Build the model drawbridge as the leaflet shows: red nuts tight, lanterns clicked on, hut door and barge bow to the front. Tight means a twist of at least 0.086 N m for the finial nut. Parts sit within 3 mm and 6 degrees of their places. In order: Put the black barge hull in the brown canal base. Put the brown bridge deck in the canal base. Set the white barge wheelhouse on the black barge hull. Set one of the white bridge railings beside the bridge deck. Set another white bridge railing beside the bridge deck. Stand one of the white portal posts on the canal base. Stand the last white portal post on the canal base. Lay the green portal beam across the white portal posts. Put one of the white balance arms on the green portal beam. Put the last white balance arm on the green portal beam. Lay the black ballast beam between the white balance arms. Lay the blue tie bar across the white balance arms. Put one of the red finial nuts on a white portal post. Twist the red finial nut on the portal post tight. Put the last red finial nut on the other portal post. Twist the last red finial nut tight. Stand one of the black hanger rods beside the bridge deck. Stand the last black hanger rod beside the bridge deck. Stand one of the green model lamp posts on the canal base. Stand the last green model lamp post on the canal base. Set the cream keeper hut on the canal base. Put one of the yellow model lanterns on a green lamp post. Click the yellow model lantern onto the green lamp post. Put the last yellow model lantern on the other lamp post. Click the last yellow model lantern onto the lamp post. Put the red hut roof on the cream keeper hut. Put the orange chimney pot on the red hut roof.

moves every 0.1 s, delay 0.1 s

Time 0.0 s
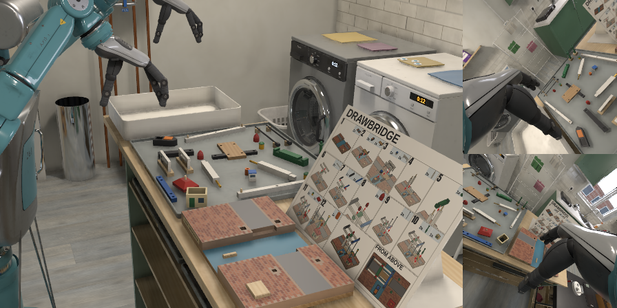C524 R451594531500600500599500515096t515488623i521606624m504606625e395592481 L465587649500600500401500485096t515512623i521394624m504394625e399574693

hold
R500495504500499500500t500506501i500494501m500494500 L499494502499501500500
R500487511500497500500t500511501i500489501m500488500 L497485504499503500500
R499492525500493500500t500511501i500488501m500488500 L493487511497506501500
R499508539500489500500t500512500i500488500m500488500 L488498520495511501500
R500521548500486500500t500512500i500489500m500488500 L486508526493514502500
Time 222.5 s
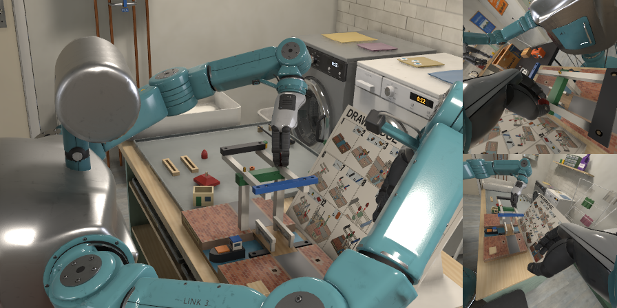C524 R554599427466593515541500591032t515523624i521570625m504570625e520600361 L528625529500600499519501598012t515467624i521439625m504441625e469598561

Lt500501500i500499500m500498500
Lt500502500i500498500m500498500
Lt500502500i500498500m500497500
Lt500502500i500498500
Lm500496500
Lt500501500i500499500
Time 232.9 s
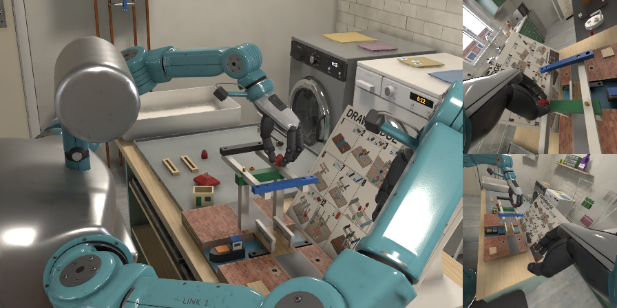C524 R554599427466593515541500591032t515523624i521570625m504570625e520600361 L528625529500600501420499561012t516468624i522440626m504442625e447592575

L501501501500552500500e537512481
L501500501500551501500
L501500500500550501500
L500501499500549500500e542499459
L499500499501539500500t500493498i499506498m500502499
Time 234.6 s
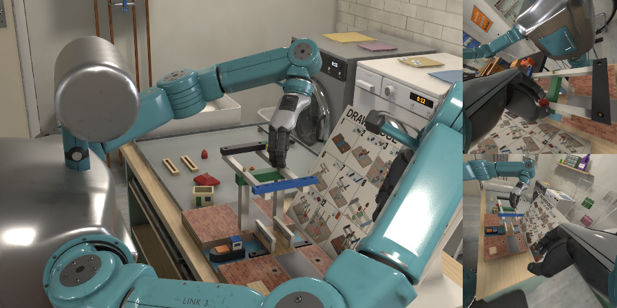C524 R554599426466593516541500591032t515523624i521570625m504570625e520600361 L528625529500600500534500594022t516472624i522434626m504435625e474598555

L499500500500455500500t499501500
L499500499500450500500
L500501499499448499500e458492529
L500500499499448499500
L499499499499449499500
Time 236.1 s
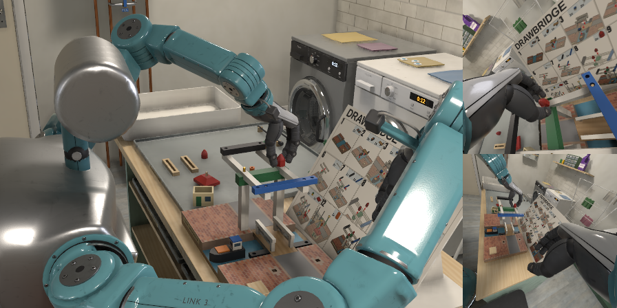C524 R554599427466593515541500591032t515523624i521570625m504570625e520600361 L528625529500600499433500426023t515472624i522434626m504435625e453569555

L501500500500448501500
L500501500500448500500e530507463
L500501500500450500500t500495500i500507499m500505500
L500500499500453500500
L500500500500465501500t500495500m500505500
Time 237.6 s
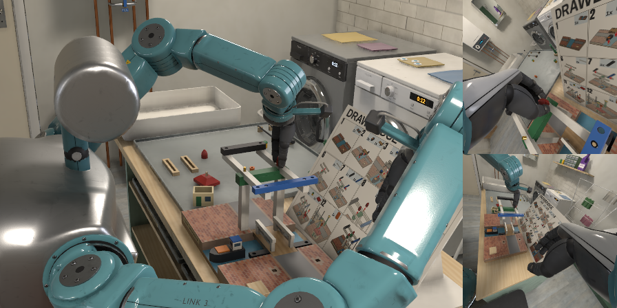C524 R554599427466593516541500591032t515523624i521570625m504570625e520600361 L529625529500600500489500401012t515467624i521439625m504441625e464568541

L500500499499549500500e471506539
L500500500499550500500i500511496
L499500500499550500500t501486495
L499500501500549500500e476523536
L499500501500549500500
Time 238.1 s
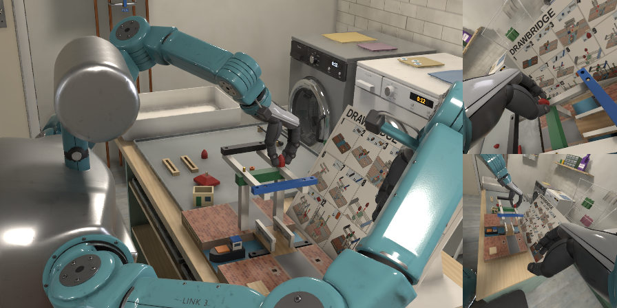C524 R554599427466593516541500591032t515523624i521570625m504570625e520600361 L528625528500600500413500451012t515467624i521440625m504442625e449573562

L499500501499550500500
L500500502499550500500
L500500501500549500500e503526512
L500500501500549500500
L500500501500549501500
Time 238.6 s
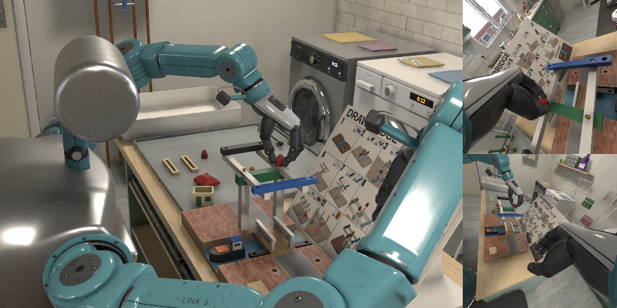C524 R554599427466593515541500591032t515523624i521570625m504570625e520600361 L528625529500600500409500540012t515467624i522440625m504442625e444588575

L500501501500548500500
L500500500500536500500t500493498i499505498m500502499e523509491
L500500500500517500500t499500500i500501500m500499500
L500500500t499501500i500499500
Lt499502500i500499500m500498500
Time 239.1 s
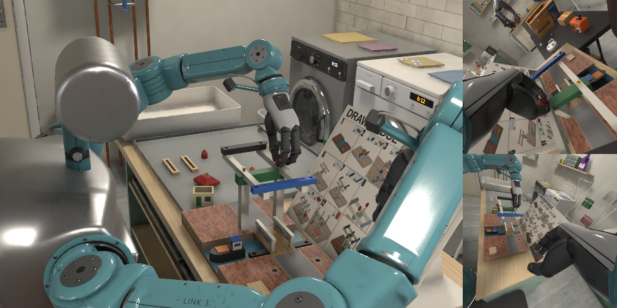C524 R554599427466593515541500591032t515523624i521570625m504570625e520600361 L528625529500600500455501589013t516468624i521439625m504442625e454595572

Lt499502500i500498500m500497500
Lt500503500i500498500m500497500
Li500497500m500497500
Li500498500m500496500
L500500500500493500500
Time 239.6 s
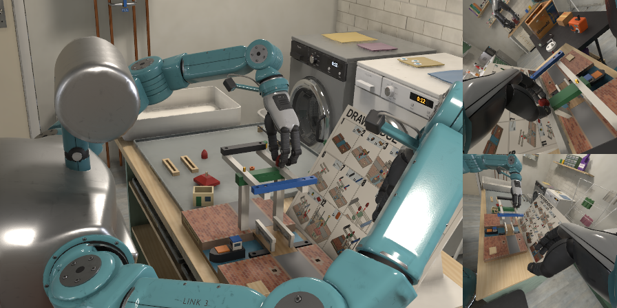C524 R554599427466593515541500591032t515523624i521570625m504570625e520600361 L528625529500600500455500589020t515471624i522436625m504438625e455595572

L500500499500480500500
L500499499500468500500
L500499500500460500500e477483505
L500500500500455500500
L500500499500454500500
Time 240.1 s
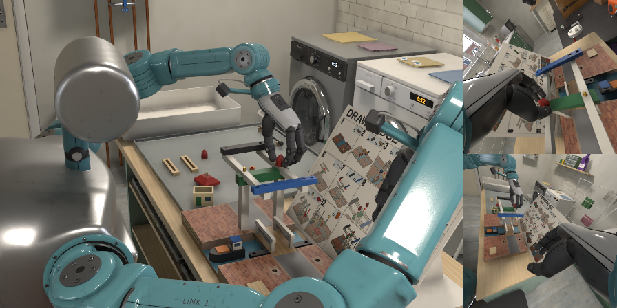C524 R554599427466593516541500591032t515523624i521570625m504570625e520600361 L528625529500600500422499562022t515472624i522434625m504435625e447591575

L500499499500455500500e492472489
L500500499500457500500
L500500499500467499500t500495500i500505500m500504500
L501500500500484499500
Lt500495500i500506500m500504500
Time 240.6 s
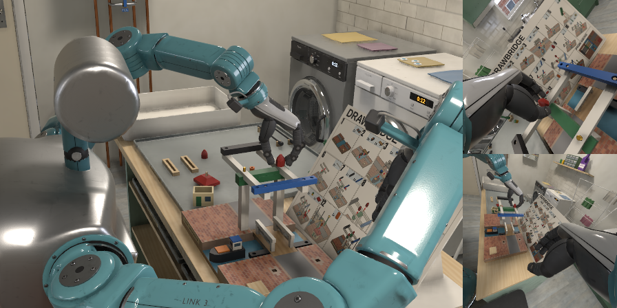C524 R554599426466593516541500591032t515523624i521570625m504570625e520600361 L528625528500600501401500490021t515471624i522435626m504435625e444578569

Lt500499500i500506500m500504500
Lt500501500i499501500m500504500
Lm500505500
Lt500495499i499505499m501500500
Lt501489497i500509497m501501499
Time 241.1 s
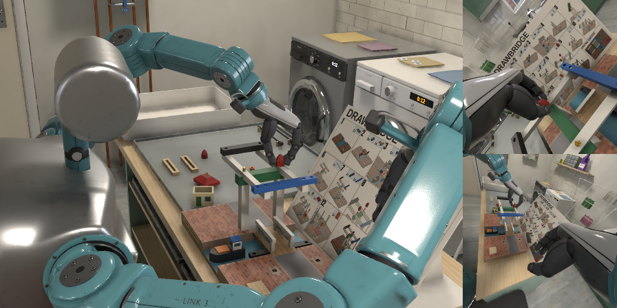C524 R554599427466593515541500591032t515523624i521570625m504570625e520600361 L528625529500600501401500486015t515470625i521440626m504441625e444578569

Lt501487496i500510497
Lm500503498
hold
hold
L500500500500505500500t500488497
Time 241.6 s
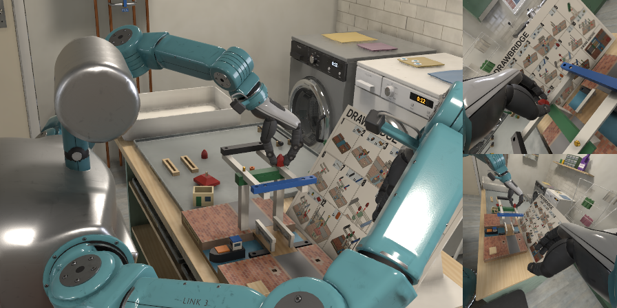C524 R554599427466593515541500591032t515523624i521570625m504570625e520600361 L528625529500600500401500486012t516467624i522441626m504440625e444578569

L499500500500513500500
L499500500500522500500i499510497m500504499e496511509
L500500500499528500500
L500501500499531500500t500488496
L500501501500531500500t500486496i499511496
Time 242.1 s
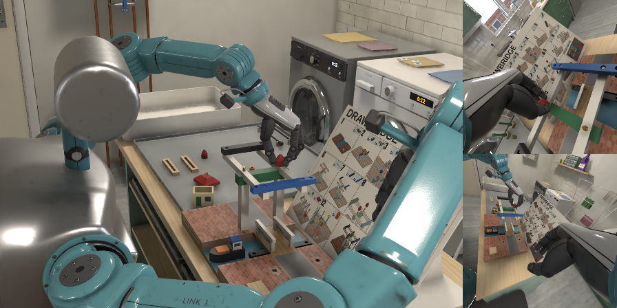C524 R554599427466593516541500591032t515523624i521570625m504570625e520600361 L528625528500600500402500522011t516467624i521441626m504441625e443583572

L500501501500531500500t500485495
L500501501500532500500i499512495m500504498e511513501
L500501501500532500500
L500501500501532500500t498485495
L500501500501532500500
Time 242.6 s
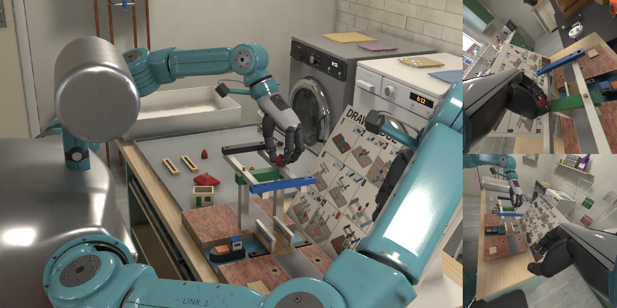C524 R554599427466593515541500591032t515523624i521570625m504570625e520600361 L528625529500600500431500572011t518467624i521441626m504442624e448591575

L500501500500532500500
L500501501500531500500
L501500501501530500500t496486495e524502484
L501500500501522500500
L500501500500511500500t493486495m501503499
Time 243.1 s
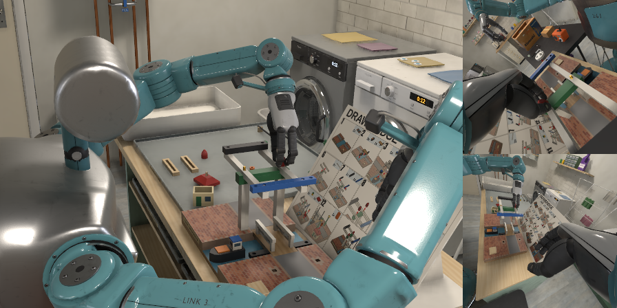C524 R554599427466593515541500591032t515523624i521570625m504570625e520600361 L528625529500600500480500598009t520466624i521442625m503442624e460596569

hold
hold
hold
L501500500501499500500t492487495
L501500500501498500500
L500500500500498500500
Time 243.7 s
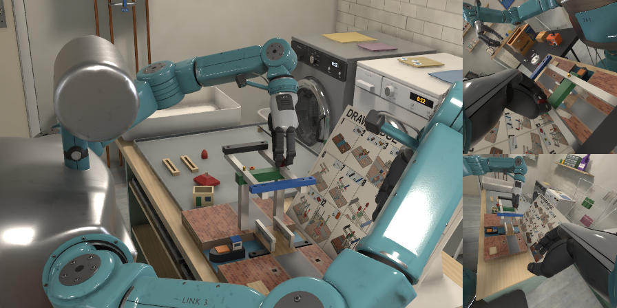C524 R554599427466593515541500591032t515523624i521570625m504570625e520599361 L528625529500600500485500599009t519466624i521441625m503442625e462597567

L500501500500498500500
L500501500500498500500
L500500500500498500500t492486495
L500500500500498500500
L500501500500498500500
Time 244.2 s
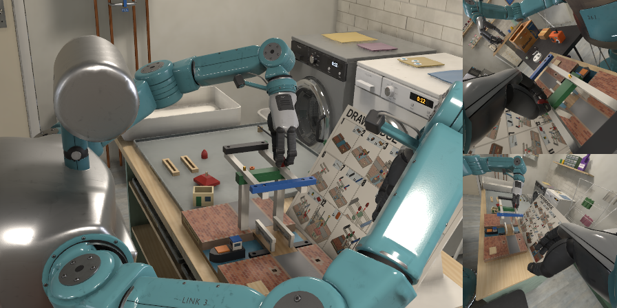C524 R554599427466593516541500591032t515523624i521570625m504570625e520599361 L528625529500600500480500598010t518466624i521442625m503441625e461596568

L500501500500498501500
L500500501500498501500
L501500500500498500500
L500501500500498500500
L500501500500498500500
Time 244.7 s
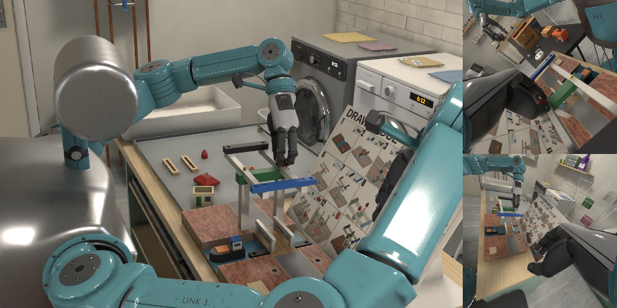C524 R554599427466593515541500591032t515523624i521570625m504570625e520599361 L528625529500600500476500597010t517466624i521442625m503441625e460596569

L500500500500498500500
L500500500500498500500i499511496m501505497
hold
L500501500500498500500
L501500500500498500500
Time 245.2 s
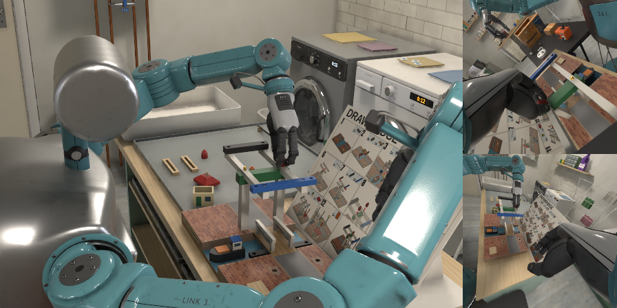C524 R554599427466593515541500591032t515523624i521570625m504570625e520599361 L528625529500600500472500596010t517466624i521442625m504441625e459596570

L500500500500498500500
L500500500500498500500
L500500500500498500500
L500500501500498500500
L500500501500498500500
